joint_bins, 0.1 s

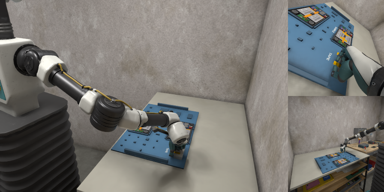R joints -13 68 68 108 -45 -49, 326 -611 19, -2 12 -99, 98 17 0, 7, tips 17 31 106, 18 63 107, 7 43 74, -10 40 66, -21 39 60. Torso joints 458. Base. Camera -434 -900 682, 79 47 -40, 51 -86 0

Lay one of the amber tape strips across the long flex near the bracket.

128 128 128 128 128 128 2 128 130 128 128 126 128 128 128 128 128 128 128 128 128 128 128 128 128 128
